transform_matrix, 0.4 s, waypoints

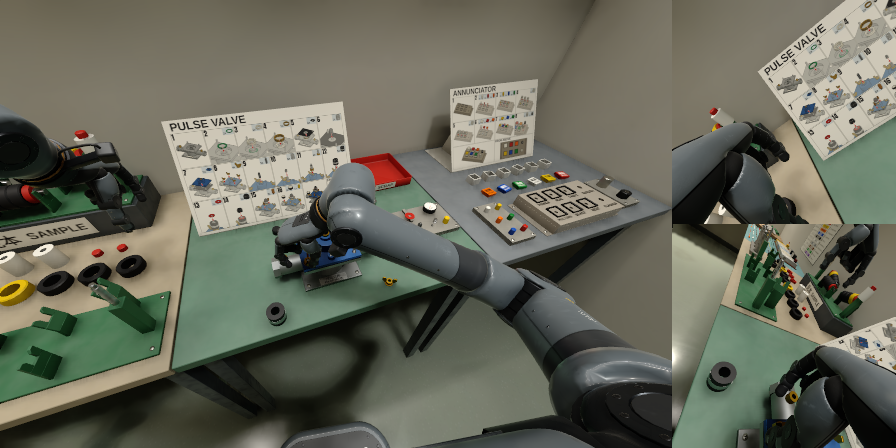R 452 23 107, 0 -1 -100, 34 94 -1, 20, tips 15 20 124, 26 71 125, 6 43 75, -13 40 67. L 521 326 235, 0 0 -100, -97 -26 0, 46, tips 17 -4 124, 27 -89 125, 6 -44 75, -13 -40 66. Base. Head -8 45. Camera 131 -12 535, 70 -10 -71, -14 -99 0
right matrix: -0.942 0.336 0.002 0.452 0.336 0.942 -0.006 0.023 -0.004 -0.005 -1.000 0.107; gripper: 0.020; thumb: 0.015 0.020 0.124; index: 0.026 0.071 0.125; middle: 0.006 0.043 0.075; ring: -0.013 0.040 0.067
left matrix: 0.257 -0.966 0.002 0.521 -0.966 -0.257 -0.001 0.326 0.002 -0.001 -1.000 0.235; gripper: 0.046; thumb: 0.017 -0.004 0.124; index: 0.027 -0.089 0.125; middle: 0.006 -0.044 0.075; ring: -0.013 -0.040 0.066
base: 0.000 0.000 0.000
head: -0.139 0.785

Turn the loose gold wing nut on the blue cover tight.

right matrix: -0.943 0.334 0.002 0.476 0.334 0.943 -0.005 0.048 -0.004 -0.004 -1.000 0.107; gripper: 0.018; thumb: 0.018 0.023 0.124; middle: 0.006 0.044 0.074; ring: -0.013 0.040 0.066
left matrix: 0.257 -0.966 0.003 0.521 -0.966 -0.257 -0.002 0.327 0.003 -0.002 -1.000 0.235; thumb: 0.017 -0.003 0.124; index: 0.028 -0.089 0.125
head: -0.140 0.785
